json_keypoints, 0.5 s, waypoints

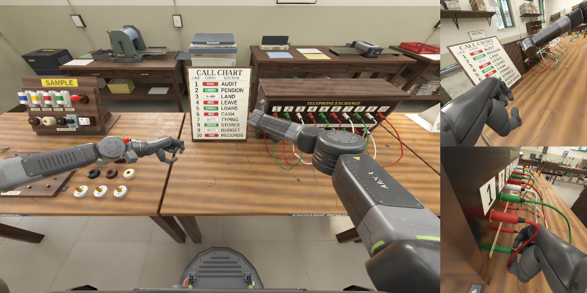R 665 -276 72, 46 -9 -88, -19 -98 0, 1, tips 16 35 106, 19 59 107, 6 43 71, -10 41 62, -21 40 56. L 450 161 154, 1 -52 -85, -77 54 -34, 7, tips 18 -31 106, 18 -63 108, 6 -43 74, -10 -40 66, -21 -39 60. Base. Head 0 46. Camera 84 2 611, 68 0 -73, 0 -100 0
{"right": {"points": [609.1, -265.1, 177.2, 666.8, -265.8, 71.5, 662.8, -286.2, 71.5], "thumb": [16.3, 35.3, 105.8], "index": [19.0, 58.8, 107.1], "middle": [6.0, 43.4, 70.9], "ring": [-9.7, 40.9, 61.8], "little": [-21.5, 39.6, 56.0]}, "left": {"points": [449.4, 223.7, 256.7, 440.2, 168.5, 149.7, 460.7, 154.1, 158.8], "thumb": [17.6, -31.3, 106.4], "index": [17.7, -63.1, 107.9], "middle": [6.1, -42.9, 74.2], "ring": [-10.2, -39.8, 66.3], "little": [-21.2, -39.0, 59.5]}, "base": [0.0, 0.0, 0.000], "head": [0.001, 0.800]}

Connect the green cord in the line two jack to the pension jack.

{"right": {"points": [551.4, -263.8, 198.9, 609.3, -261.1, 93.0, 604.2, -287.6, 93.0], "thumb": [17.7, 31.0, 106.6], "index": [18.0, 62.7, 107.5], "middle": [6.2, 43.4, 73.4], "ring": [-9.7, 40.8, 64.7], "little": [-21.4, 39.6, 58.8]}, "left": {"points": [448.9, 227.6, 257.0, 439.6, 172.5, 149.9, 460.4, 157.8, 159.1], "thumb": [17.6, -31.2, 106.4], "index": [17.7, -63.3, 107.8], "middle": [6.0, -43.1, 74.5], "ring": [-10.3, -39.8, 66.3], "little": [-20.9, -39.5, 59.2]}, "base": [-0.4, 0.0, -0.001]}
